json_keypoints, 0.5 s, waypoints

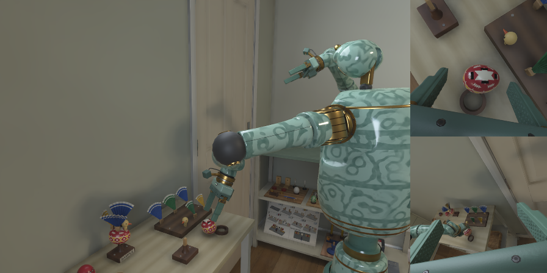R 421 -89 570, 52 75 -41, 67 -66 -34, 110. L 366 429 83, 11 43 -90, 91 -40 -8, 89. Base. Camera -371 1037 585, 76 -61 -22, -62 -78 -1
{"right": {"points": [358.0, -178.7, 619.5, 377.2, -46.4, 592.1, 464.3, -132.1, 547.8]}, "left": {"points": [353.3, 377.6, 191.0, 415.8, 407.0, 78.7, 316.5, 450.9, 87.9]}, "base": [0.0, 0.0, 0.000]}

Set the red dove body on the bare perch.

{"right": {"points": [357.9, -178.9, 619.6, 376.9, -46.5, 592.3, 464.1, -132.1, 547.9]}, "left": {"points": [379.4, 358.2, 174.2, 428.7, 401.7, 60.0, 323.4, 425.1, 75.5]}, "base": [-0.1, 0.1, 0.000]}
